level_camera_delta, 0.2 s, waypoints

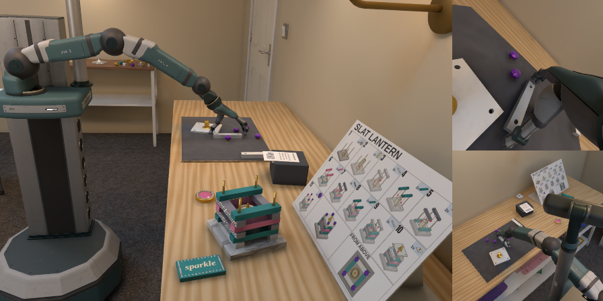R 32 519 1411, 2 100 0, 99 -2 11, 96, tips 15 -25 115, 21 119 116, 4 120 117. Base. Camera 545, 2 39 92, 100 -5 0

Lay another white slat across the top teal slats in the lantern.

R500508500500500500500t500499500i500500500m500500500 B500500500
